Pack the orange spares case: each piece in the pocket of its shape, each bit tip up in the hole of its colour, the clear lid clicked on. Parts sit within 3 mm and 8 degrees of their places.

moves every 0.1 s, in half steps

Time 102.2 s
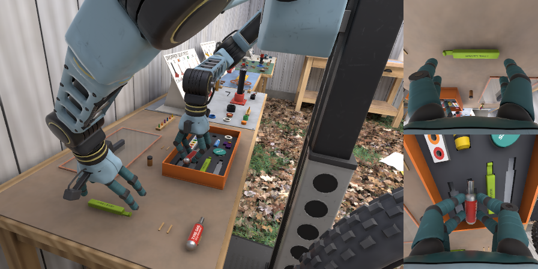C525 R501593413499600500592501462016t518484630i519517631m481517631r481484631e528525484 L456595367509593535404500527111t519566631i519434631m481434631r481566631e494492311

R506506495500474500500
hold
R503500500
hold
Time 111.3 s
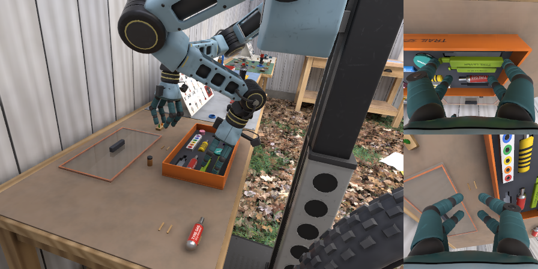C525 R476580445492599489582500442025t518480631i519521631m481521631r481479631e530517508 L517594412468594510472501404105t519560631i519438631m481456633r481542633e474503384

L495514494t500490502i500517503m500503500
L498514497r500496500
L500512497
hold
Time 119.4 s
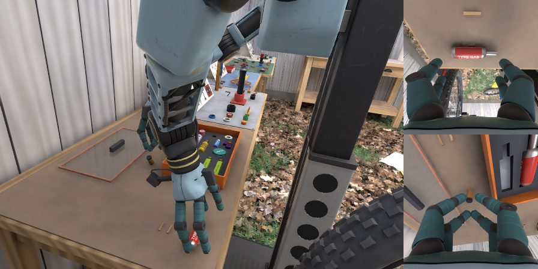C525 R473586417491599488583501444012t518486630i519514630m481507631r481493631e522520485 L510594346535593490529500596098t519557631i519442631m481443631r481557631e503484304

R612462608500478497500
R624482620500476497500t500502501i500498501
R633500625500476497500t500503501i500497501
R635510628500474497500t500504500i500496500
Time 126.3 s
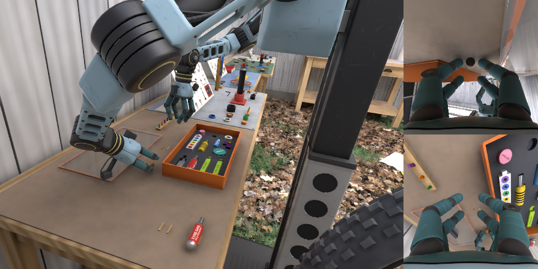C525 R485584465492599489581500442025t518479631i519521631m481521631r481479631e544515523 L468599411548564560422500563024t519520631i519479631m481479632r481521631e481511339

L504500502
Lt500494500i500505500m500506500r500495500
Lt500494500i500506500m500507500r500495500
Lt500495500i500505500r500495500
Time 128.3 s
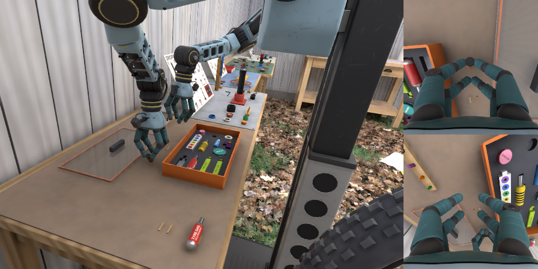C525 R485584466492599489581500442025t518479631i519521631m481521631r481479631e544515523 L469596419500599483406506534011t518512631i519485631m481494629r481508629e467491368

L502512519441482532500
L504512515454486525500
L506512511468490517500e534542565
L506512505t500496498i500507497r500500501e525538533
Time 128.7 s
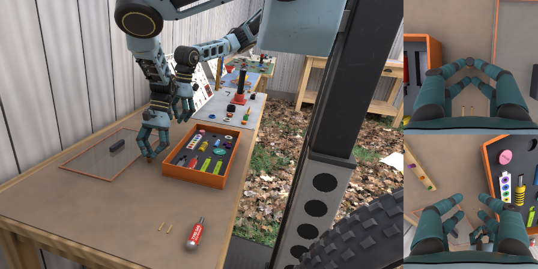C525 R485584466492599489581500442025t518479631i519521631m481521631r481479631e544515523 L469598421490591460403501526011t518512631i519485631m481494629r481508629e471496385

Lt500497499i500506498m500500501r500501501
hold
L503502498498500501500
hold
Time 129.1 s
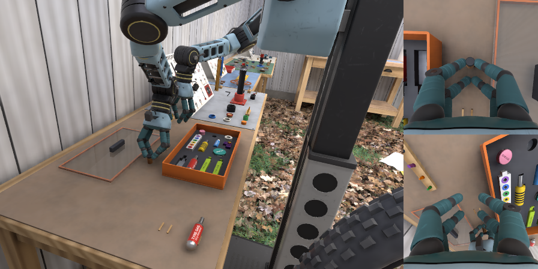C525 R485584466492599489581500442025t518479631i519521631m481521631r481479631e544515523 L469599421489590457403500525011t518513631i519485631m481493630r481509630e473499387

L502500499
hold
hold
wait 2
L500500497
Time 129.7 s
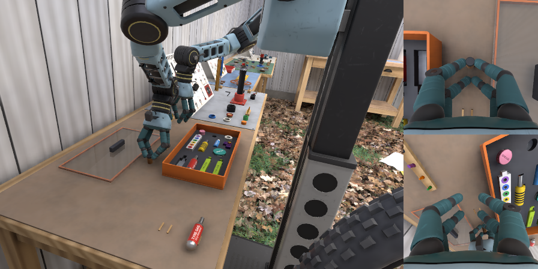C525 R485584466492599489581500442025t518479631i519521631m481521631r481479631e544515523 L469599421489590457403500526011t518513631i519485631m481493630r481509630e473500387

hold
hold
L500500497t500498500i500503499
Lt500501500i500499500
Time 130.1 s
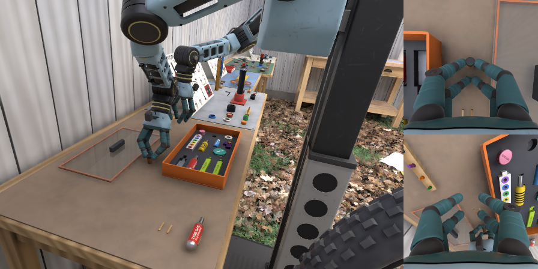C525 R485584466492599489581500442025t518479631i519521631m481521631r481479631e544515523 L469599421489590457403500526012t518513632i519485631m481493630r481509630e473500387

Lt500502500i500498500m500498500r500502500
Lt500504500i500496500m500495500r500505500
Lt500509500i500491500m500487501r500511501
Lt500507500i500494500m500487501r500510501
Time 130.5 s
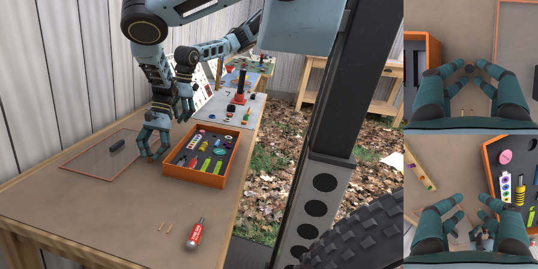C525 R485584466492599489581500442025t518479631i519521631m481521631r481479631e544515523 L469599421489590457403500526024t518519632i519479632m481486630r481515630e473500387

Li500497500r500508501
L502496499
L502482499m500497500r500503500
L500464497
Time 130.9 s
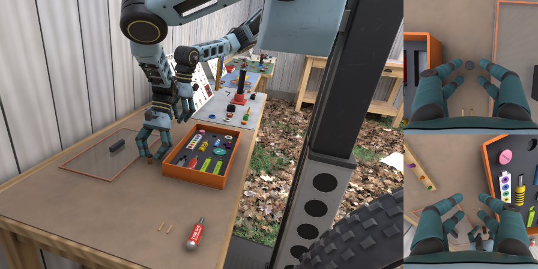C525 R485584466492599489581500442025t518479631i519521631m481521631r481479631e544515523 L469598421489590457403500526028t518522631i519477632m481479631r481521631e473499387

L502442496
L504426492502502499500
L510428480506512498500
L521442461510522497500t500506499i500495499m500494500r500506500
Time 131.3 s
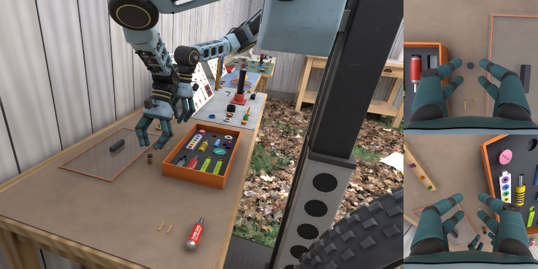C525 R485584466492599489581500442025t518479631i519521631m481521631r481479631e544515523 L469588420488591459404500528028t518522631i519477632m481478631r481522631e470493383

L534464436517538492500t500517499i500483499m500483500r500517500
R501500494 L548482411522550489500t500528500i500472500m500471500r500528500e476466383
R497500482 L561492386527564482500t500529500i500470500m500469500r500530500e488482336
R489500466 L572496367532574476500t500520500m500478500e514502294
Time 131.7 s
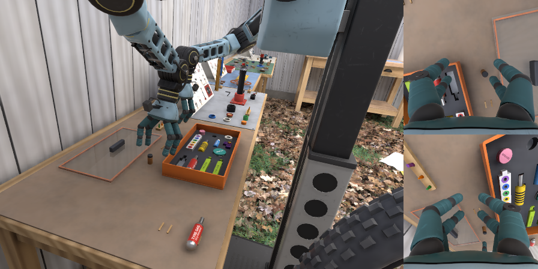C525 R485584465492599488581500442025t518479631i519521631m481521631r481479631e544515523 L476585407484595474415500553084t518552632i519451632m481450632r481549632e466486367

R476498435 L582496353533584470500i500488499e549508257
R466498405 L587496346533592465500e594506237
R454498377 L589496339530596460500e638496245
R447500357 L589498339526598455500e668482272
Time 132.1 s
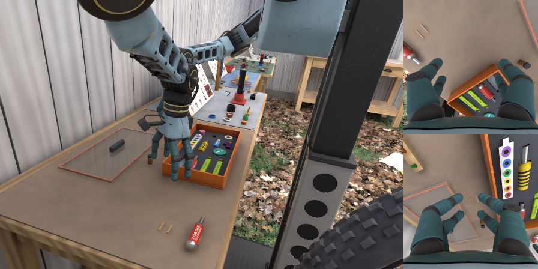C525 R481584453493599489581499442025t518479631i519521631m481521631r481479631e537518515 L487585387494600494444501583097t518557631i519443631m481443631r481557631e476487329

R444506347 L587498341521596454500r500501500e675470320
R444516344 L584500346513592455500e654464373
R446524353 L577504356509586458500
R450530365 L568510371503580460500
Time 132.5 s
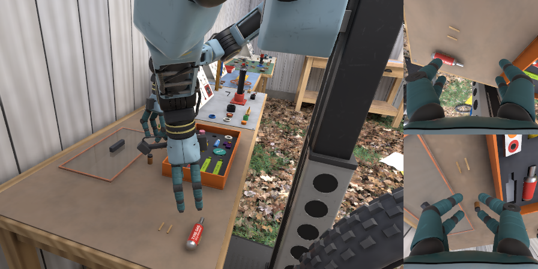C525 R471587427493599489581499442025t518479631i519521631m481521631r481479631e525520494 L502585361519598500496501600098t518557631i519443631m481443631r481558631e500483305

R461528392 L558524391499568466500
R472524421 L548538411497556470500
R485514454 L536544438496540478500
L524540462496526485500
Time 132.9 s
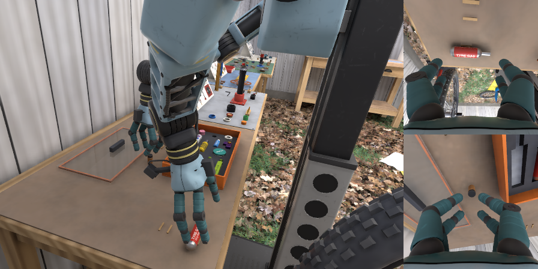C525 R466591415493599489581499442025t518479631i519521631m481521631r481479631e521519477 L509590348532595493523500597098t518557631i519443631m481443631r481558631e505482303

R500502493 L514526482
hold
L505504496
hold
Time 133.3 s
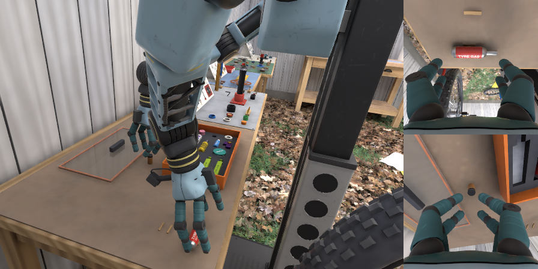C525 R466591414492599489581500442025t518479631i519521631m481521631r481479631e521519476 L510593346535593490529500596098t518557631i519443631m481443631r481558631e503483304

hold
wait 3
L502500503
L502500506
hold
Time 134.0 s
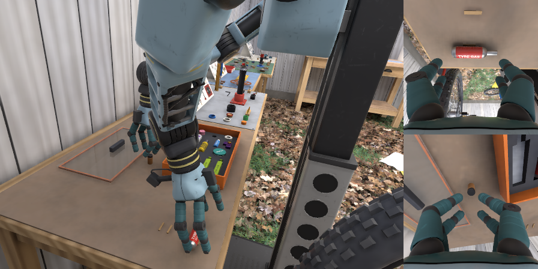C525 R466591414492599489581500442025t518479631i519521631m481521631r481479631e521519476 L510593346535593490529500596098t518557631i519443631m481443631r481558631e502483304

hold
L501498502
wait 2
R503510500
R502522499
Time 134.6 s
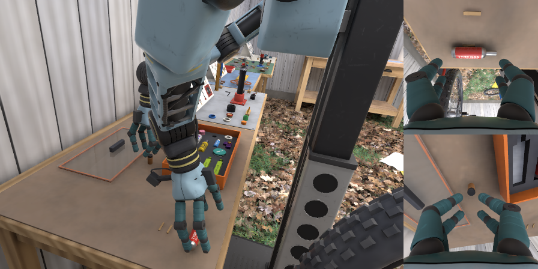C525 R466591414492599489581500442025t518479631i519521631m481521631r481479631e521519476 L510593346535593490529500596098t518557631i519443631m481443631r481558631e502483304

R503530498
R503530498
R503522500
R503514500t500505500i500494500m500494500r500505500
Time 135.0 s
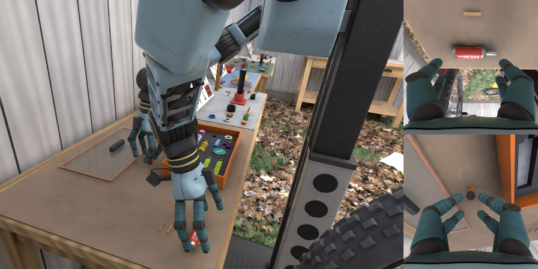C525 R466596414492599489581500442025t518479631i519521631m481521631r481479631e521519473 L510593346534593490529500596098t518557631i519443631m481443631r481558631e502483304

R503508500t500501500i500498500m500498500r500502500
Rt500504499i500493498m500493498r500506498
Rt500504500i500495500m500495500r500504500
hold
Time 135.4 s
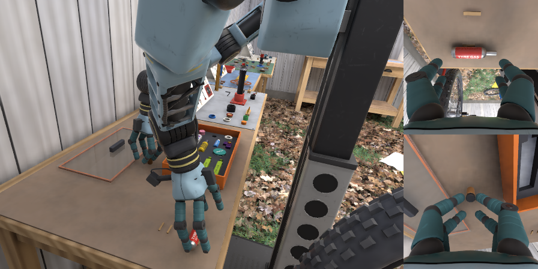C525 R466597414492599489581500442015t518483630i519515630m481515630r481484630e521520472 L510593346534593490529500596098t518557631i519443631m481443631r481558631e502483304

Rt500503501r500502501
Rt500499500i500502500m500497500r500503500
Rt500501499i500498499m500498499r500501499
R502496503t500504498i500493497m500494498r500505498
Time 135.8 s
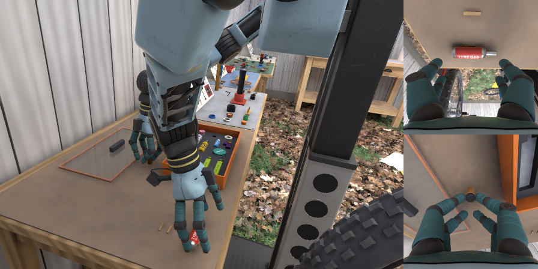C525 R466597414492599489581500442015t518484631i519515631m481512631r481487630e522520472 L510593346534593490529500596098t518557631i519443631m481443631r481558631e502483304

R508482507t500505499i500492498
R516462515498498501500
R535438529498494501500t500504499
R555422549500490500500i500494498
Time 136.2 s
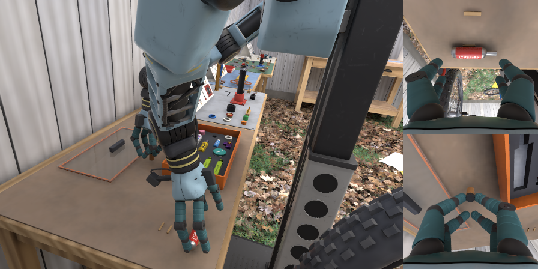C525 R468593415492599488582500442012t518485631i519513631m481507629r481491629e522520478 L510593346535593490529500596098t518557631i519443631m481443631r481558631e502483304

R576424570500486500500
R595438589502482499500
R614462604502480499500
R626482613500478497500
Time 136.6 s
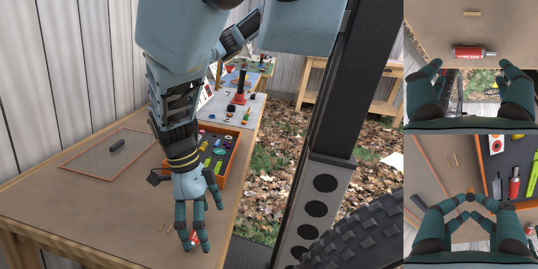C525 R478583425491599488585501448012t518485631i519513631m481507629r481491629e527520497 L510593346535593490529500596098t518557631i519443631m481443631r481558631e502483304

R634498620500476497500
R638510622500474497500
R634518620500474497500
R629526613500476497500
